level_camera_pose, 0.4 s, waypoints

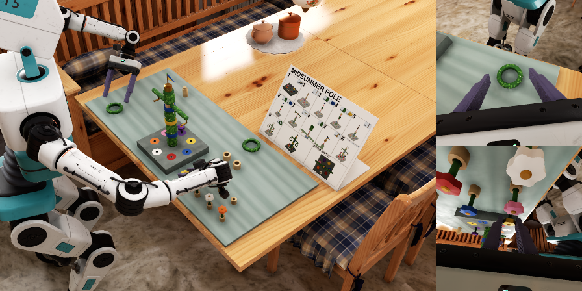R -111 1283 1248, -48 64 60, -78 0 -62, 29. L -428 1290 1706, -26 70 -66, -93 0 36, 91. Base. Camera 1351, 0 68 74, 100 0 0
R472821562452564560422500438029 L393822676474570434407500536091 B500500500

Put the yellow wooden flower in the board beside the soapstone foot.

R473813563452564560422500438023
